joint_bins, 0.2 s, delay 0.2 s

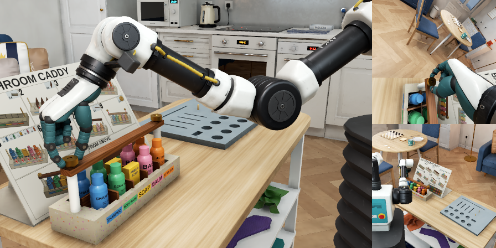R joints 59 -6 68 4 -86 -13, 702 -163 159, -1 0 -100, 95 31 -1, 8, tips 7 32 124, 22 66 126, 7 45 70, -10 41 62, -22 41 56. Torso joints 294. Base. Camera 655 492 429, -23 -92 -32, -97 24 -1

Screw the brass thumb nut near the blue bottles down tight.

128 128 128 128 128 128 0 127 122 130 127 134 130 128 128 128 128 128 128 128 128 128 128 128 128 128
